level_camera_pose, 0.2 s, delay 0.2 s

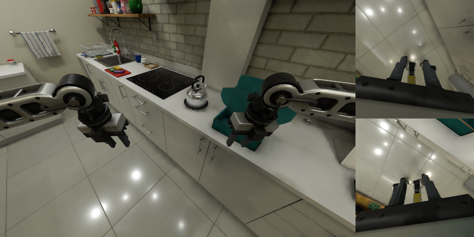R 202 331 252, -8 99 8, 100 8 0, 40. L -198 332 249, 9 99 10, 100 -9 0, 40. Base. Head 0 41. Camera 1324, 0 66 75, 100 0 0
R551583313492599508600508500040 L450583312509599510600491500040 B500500500 E500500

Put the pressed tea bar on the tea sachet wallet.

L451583313509599509600491500040 B518500522
